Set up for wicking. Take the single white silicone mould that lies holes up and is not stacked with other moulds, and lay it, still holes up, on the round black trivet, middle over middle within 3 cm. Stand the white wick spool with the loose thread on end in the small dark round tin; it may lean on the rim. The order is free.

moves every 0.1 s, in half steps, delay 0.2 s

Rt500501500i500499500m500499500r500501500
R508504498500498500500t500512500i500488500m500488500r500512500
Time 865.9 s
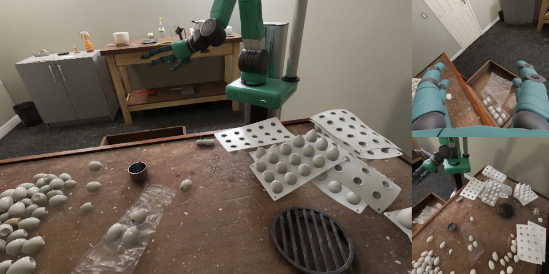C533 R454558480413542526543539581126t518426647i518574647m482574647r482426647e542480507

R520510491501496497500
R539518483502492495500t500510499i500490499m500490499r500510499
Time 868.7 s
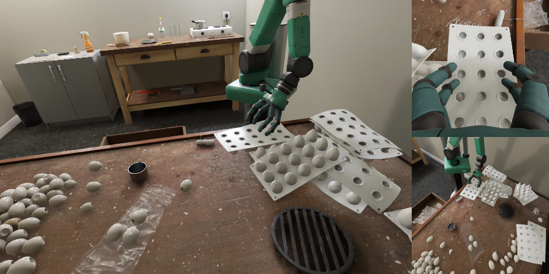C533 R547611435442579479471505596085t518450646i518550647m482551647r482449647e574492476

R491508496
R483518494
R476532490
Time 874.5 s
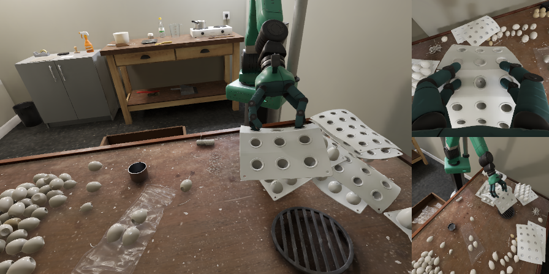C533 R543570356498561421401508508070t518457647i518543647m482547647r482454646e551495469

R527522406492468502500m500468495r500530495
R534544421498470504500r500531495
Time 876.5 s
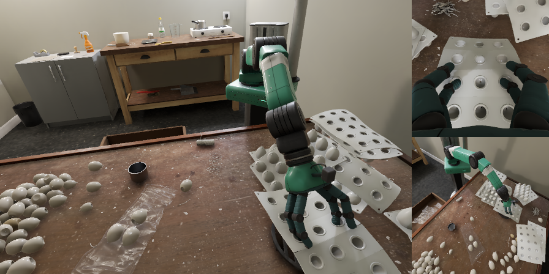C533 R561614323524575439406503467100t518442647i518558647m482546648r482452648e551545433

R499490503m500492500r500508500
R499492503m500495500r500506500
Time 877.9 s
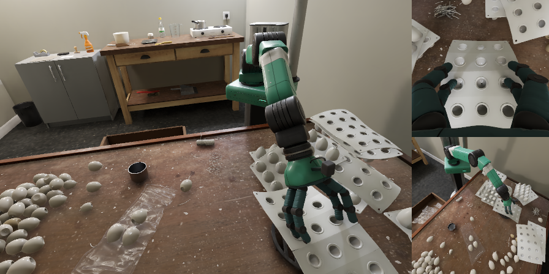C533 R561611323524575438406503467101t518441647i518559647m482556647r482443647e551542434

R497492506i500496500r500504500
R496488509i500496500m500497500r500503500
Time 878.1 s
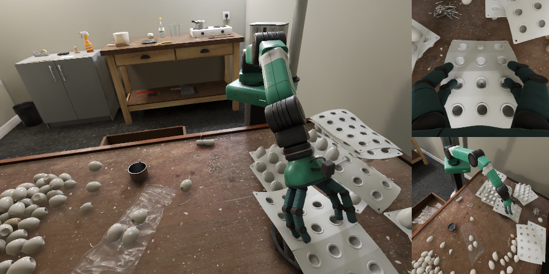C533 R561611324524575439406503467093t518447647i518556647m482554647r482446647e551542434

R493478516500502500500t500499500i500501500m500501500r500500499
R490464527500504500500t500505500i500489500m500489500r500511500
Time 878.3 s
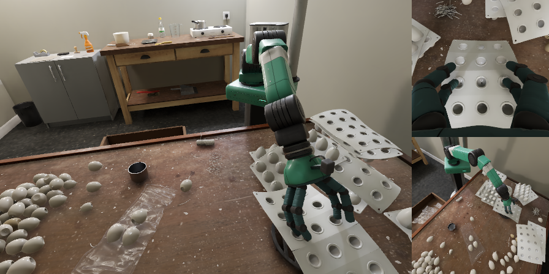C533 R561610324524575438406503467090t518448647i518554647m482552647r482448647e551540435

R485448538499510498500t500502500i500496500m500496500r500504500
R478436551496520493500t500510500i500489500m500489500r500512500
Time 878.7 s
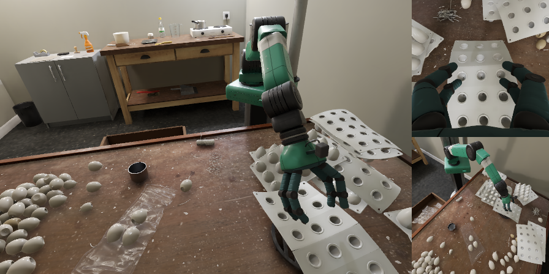C533 R558601331521574436404504473079t518452647i518547647m482545647r482455647e550527441

R464448578495538491500t500506500i500489500m500495500r500505500
R462466579496538493500t500505500i500495500m500495500r500504500
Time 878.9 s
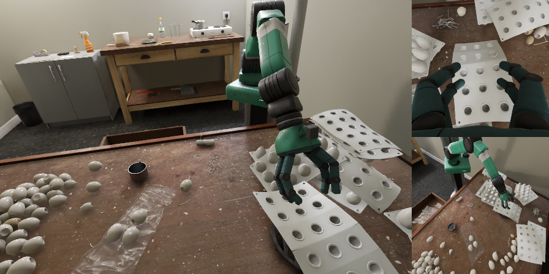C533 R555595338516572432401507485064t518459647i518539647m482537647r482464647e550516448

R461482582497540495500t500505500i500496500r500503500
R459496583499540498500t500505500
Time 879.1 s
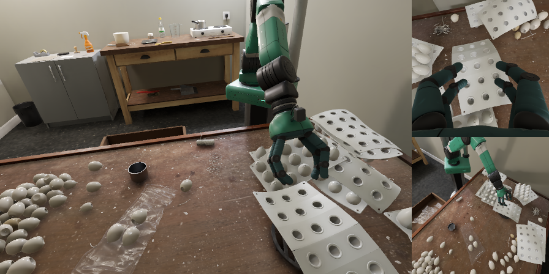C533 R551590345509570429401510497056t518462647i518534647m482535647r482465647e551508455

R458504581500540500500t500505499i500492498m500493498r500507499
R458510579501540502500t500513497i500480495m500480495r500520495
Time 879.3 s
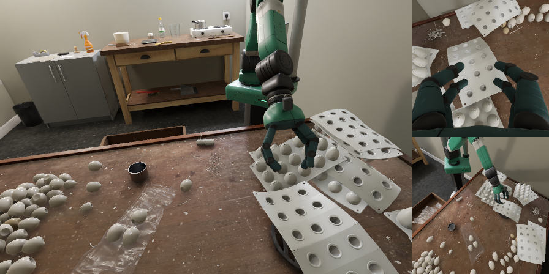C533 R547589353500569428401511511052t518465647i518533647m482533647r482467647e552503460

R461514577502540503500t500501500i500501500m500501500r500499500
R462516579503540505500
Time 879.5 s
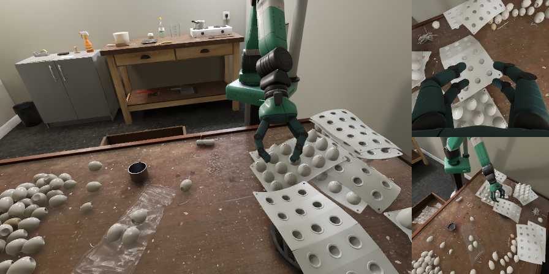C533 R543590360490569428404511524038t518471645i518525645m482526645r482475645e553499464

R463514576502538508500m500510502
R462512575501538511500
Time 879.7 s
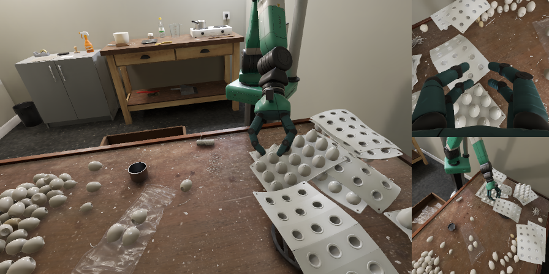C533 R539591368480569431407510537042t518470646i518528646m482528646r482472646e554497467

R463512574502538512500
R465512573503540510500
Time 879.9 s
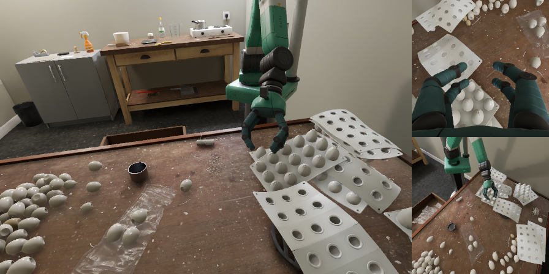C533 R535592375469569434412507548047t518468646i518532647m482531647r482469646e555495470

R464512571502540508500
R463510572501540506500
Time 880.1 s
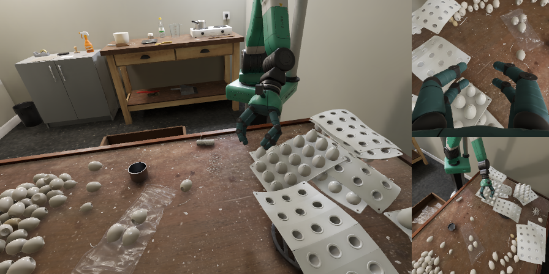C533 R531593383459568439419503559048t518468646i518532647m482532647r482468646e557494471

R463510572498538505500
R463510574498540504500
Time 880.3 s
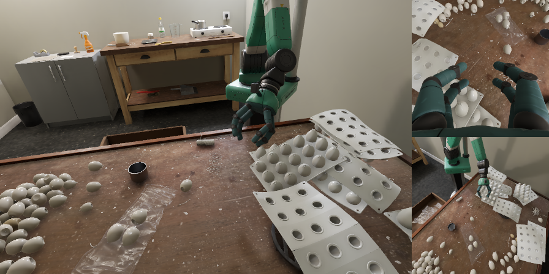C533 R527594390450567446428501569048t518468646i518532647m482532647r482468646e558493472

R463512574498540504500
R463514572499540503500
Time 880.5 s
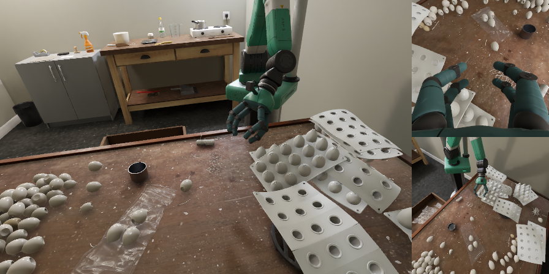C533 R524595397442566452437501578048t518468646i518532647m482532647r482468646e559493473

R462516575500540504500
R460520576500540504500
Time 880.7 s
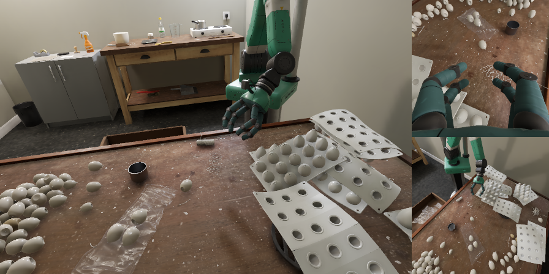C533 R520596405436565460448502585048t518468646i518532647m482532647r482468646e559493473

R460526576500540504500
R460532576500540504500
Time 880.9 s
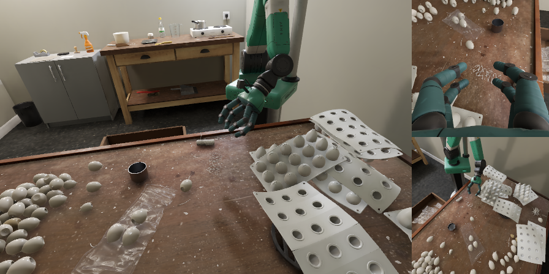C533 R516598412430564469460501592048t518468646i518532647m482532647r482468646e559493472

R461538573500538504500
R463546569500536504500
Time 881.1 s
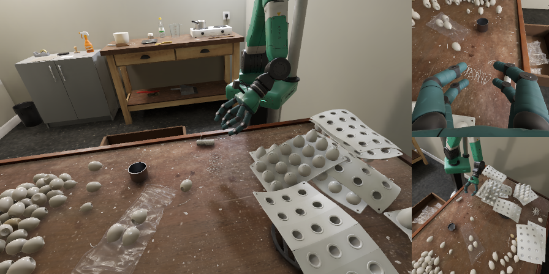C533 R512601420426563478472501596048t518468646i518532647m482532647r482468646e558495470

R467554563500534504500
R474560551502532503500
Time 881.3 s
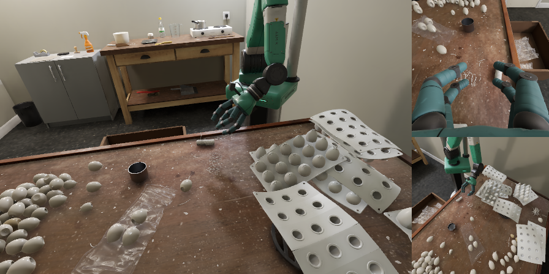C533 R508605427423562487484501599048t518468646i518532647m482532647r482468646e557497467

R480554539501526502500
R486540524501518502500
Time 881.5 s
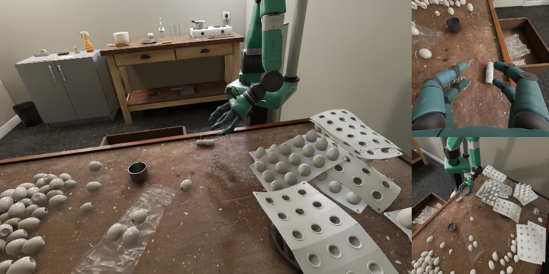C533 R506610433421561496495500600048t518468646i518532647m482532647r482468646e556501462

R493522513500510500500
R498510505500504500500
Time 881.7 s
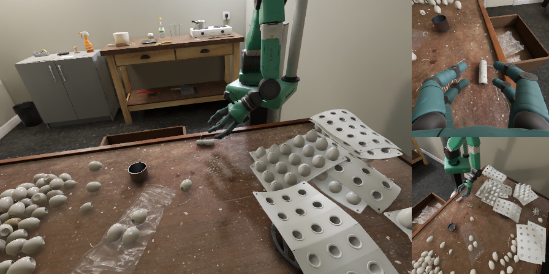C533 R504615436420561501502500600048t518468646i518532647m482532647r482468646e555505458

hold
hold
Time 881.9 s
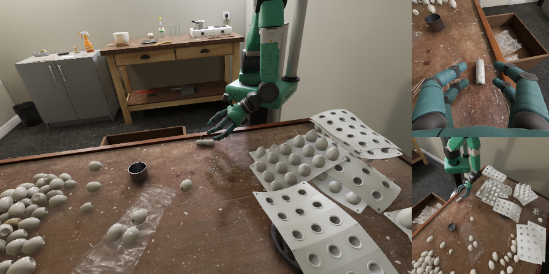C533 R504616437421561503504500600048t518468646i518532647m482532647r482468646e554506457

hold
R496508498
R492518498
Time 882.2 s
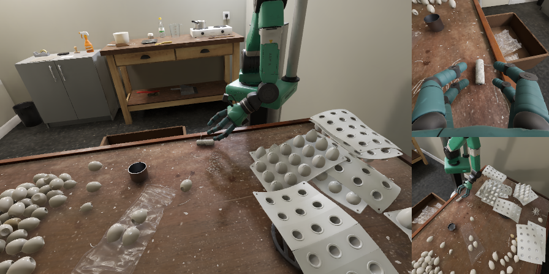C533 R504616437420561503504500600048t518468646i518532647m482532647r482468646e554506457

R486530499
R486538499501500502500i500499500
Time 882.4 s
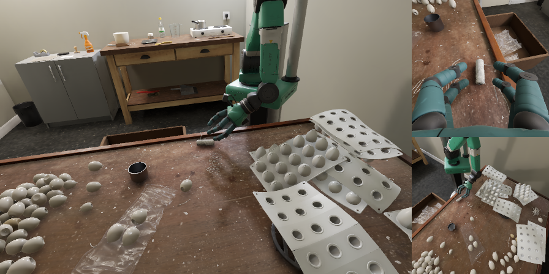C533 R503617436420561503504500600048t518468646i518532647m482532647r482468646e554507456

R487536498t500505499i500493499m500493499r500507499
R492528498t500504500i500495500m500495500r500504500
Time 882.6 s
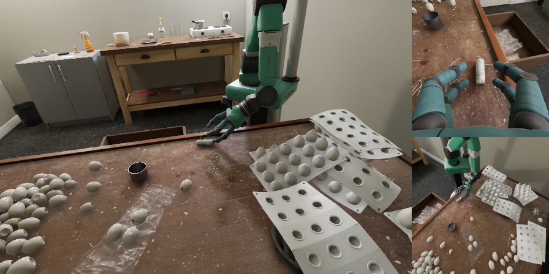C533 R502620436420560503504500600048t518468646i518532647m482532647r482468646e553510453

R496516500t500504500i500495500m500495500r500504500
Rt500504501i500496501m500496501r500504501
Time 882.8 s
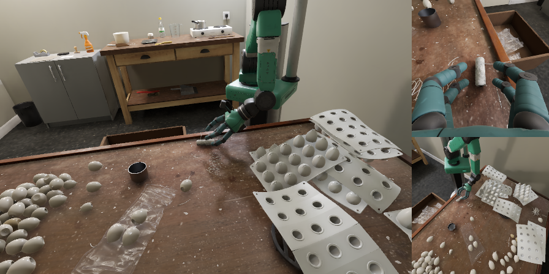C533 R501624436420560503504499600042t518471646i518529646m482529646r482471646e552513451

R497504499t500504500i500496500m500496500
Rt500504500i500495500m500495500r500505500
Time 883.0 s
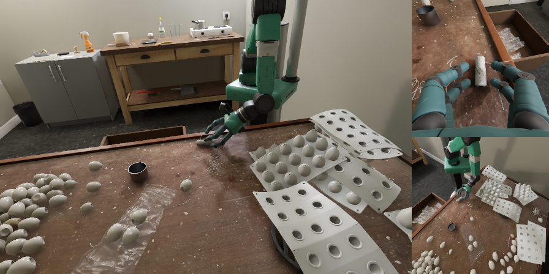C533 R500625436420560503504499600037t518473646i518526646m482526646r482473646e552513450

R496502500t500505500i500495500m500495500r500505500
Ri500495500m500495500r500506500
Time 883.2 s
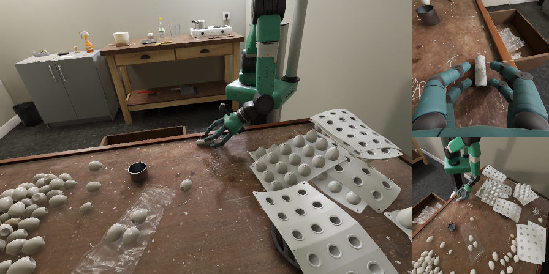C533 R500625436420560503504499600032t518476646i518524647m482524647r482475647e551514450

R498502501t500505500i500495500m500495500r500505500
R498502501t500505500i500495500m500495500r500505500
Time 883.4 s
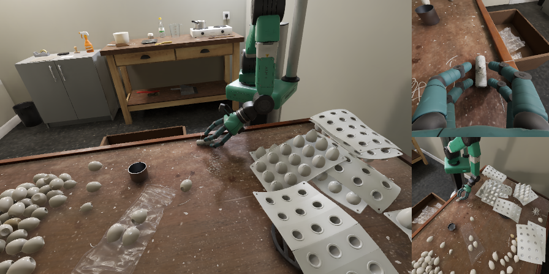C533 R500625436420560503503499600026t518479646i518521647m482521647r482478647e551514450

Rt500505500i500495500m500499500r500502500
Rt500505500i500495500r500501500
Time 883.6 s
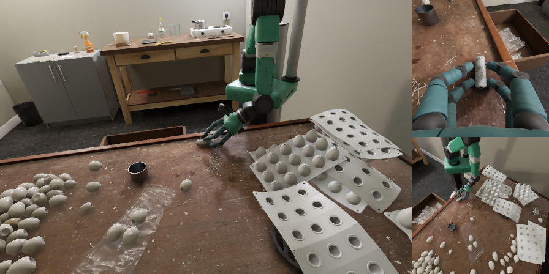C533 R500625436420560503503499600020t518482646i518518647m482519647r482481647e551514450

Rt500505500i500495500
Rt500505500i500495500
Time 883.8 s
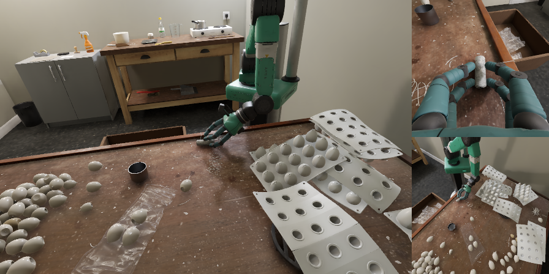C533 R500625436420560503503499600014t518485646i518515647m482519647r482481647e551514450

Rt500505500i500495500
Rt500505500i500495500
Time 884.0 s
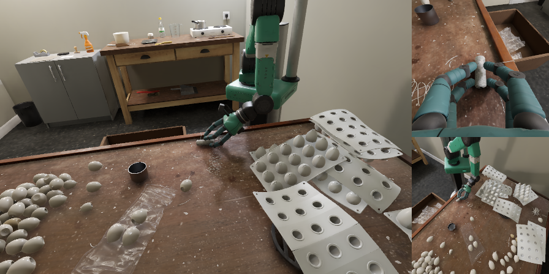C533 R500625436420560503503499600008t518488646i518512647m482519647r482481647e551514450

Rt500505500i500495500
Rt500501499i500497498m500495498r500505498
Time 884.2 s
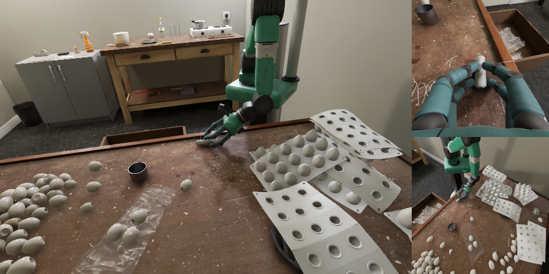C533 R500625436420560503504499600002t518491647i518509647m482519647r482481647e551514450

R499498498t500506496i500489494m500487495r500514495
R496490498i500489494m500486495r500514495
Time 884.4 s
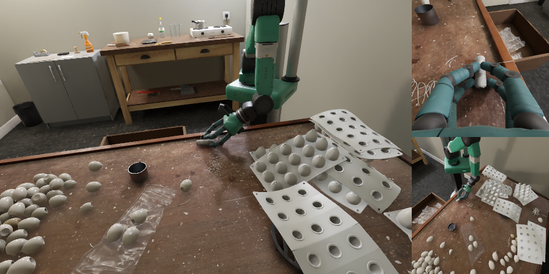C533 R500625436420560503504499600000t518493647i518507647m482518647r482482647e551514450

R493476495497500499500i500491496m500488496r500513496
R484464493489504497500t500501500i500498499m500495499r500506498
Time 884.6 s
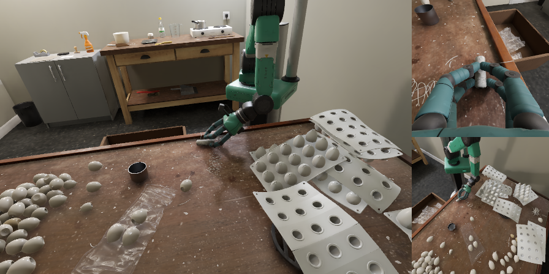C533 R499625436420560503503499600000t518494645i518506645m482518646r482483647e551513450

R479454491479508496500t500500499
R476454490471512493500t500500499i500498499
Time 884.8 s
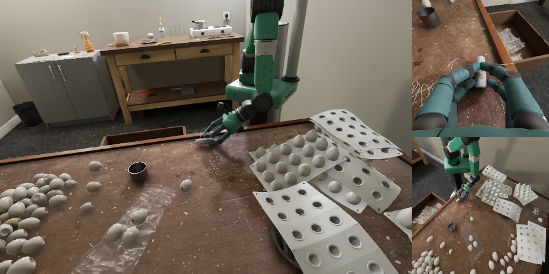C533 R498622435420561502504502600000t518494646i518506646m482518646r482483647e550510453

R476456490465516490500t500501499
R473462490464518488500
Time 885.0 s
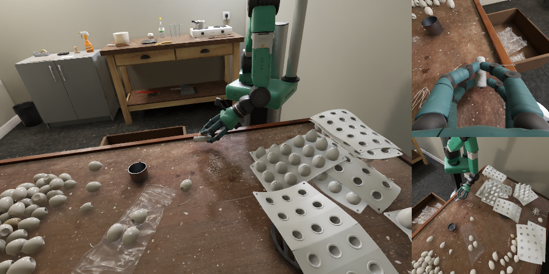C533 R496617434422562500508511599000t518492645i518506645m482518647r482483647e548506457

R471466489464518488500t500502500i500497499
R470470487465518487500
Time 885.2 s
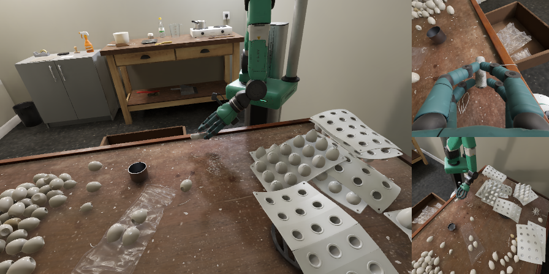C533 R494613433424565496515523596000t518492645i518506645m482518647r482483647e546502462

R469474485464520486500
R468478484464520486500
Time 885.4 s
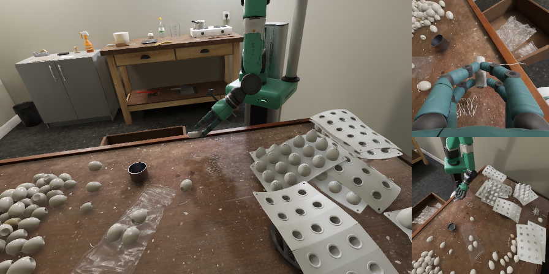C533 R491610432426567493522533592000t518493646i518506646m482518647r482483647e543499466

R468482484466522485500
R468484484466522485500
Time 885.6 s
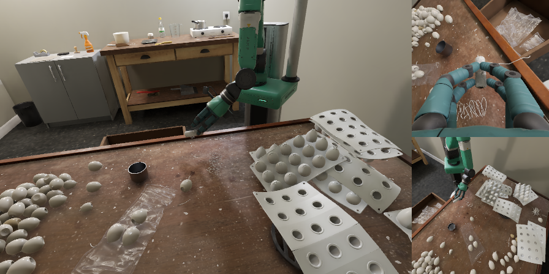C533 R488608431429570490530543585000t518493646i518506646m482518647r482483647e541497469

R468486484466522485500
R468488484468522484500
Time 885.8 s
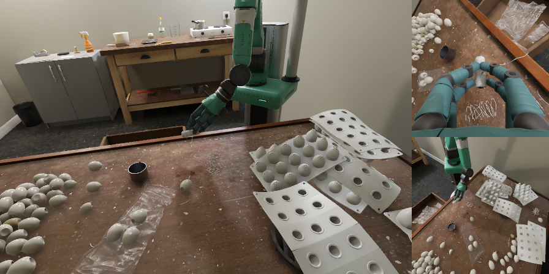C533 R485607429432572487538550577000t518493646i518506646m482518647r482483647e539495472

R469488481470524483500
R469490481470524483500
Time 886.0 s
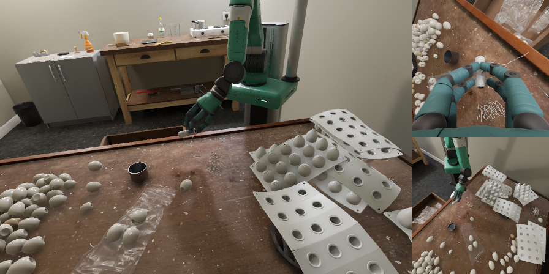C533 R482606427435574484547556568000t518493646i518506646m482518647r482483647e537494474

R469492481470526483500
R469494481471526485500
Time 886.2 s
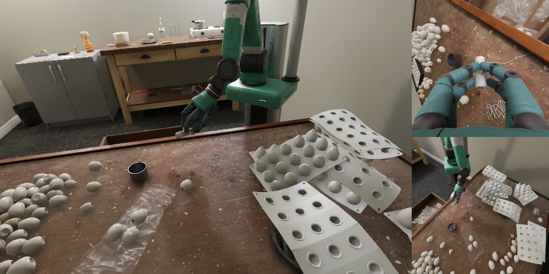C533 R478605425438576481555560558000t518493646i518506646m482518647r482483647e535494475

R468494479470526483500
R468496479471526482500
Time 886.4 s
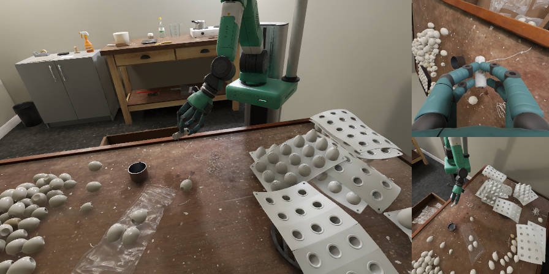C533 R475604423440577479563562546000t518493646i518506646m482518647r482483647e532494476

R468496479471526482500
R469498478472526484500
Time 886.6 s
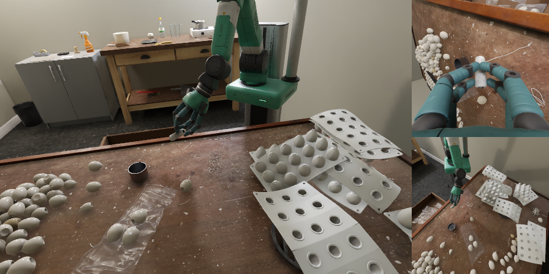C533 R472604421443578476571562534000t518493646i518506646m482518647r482483647e530494477

R469498478472528484500
R468498477472528484500
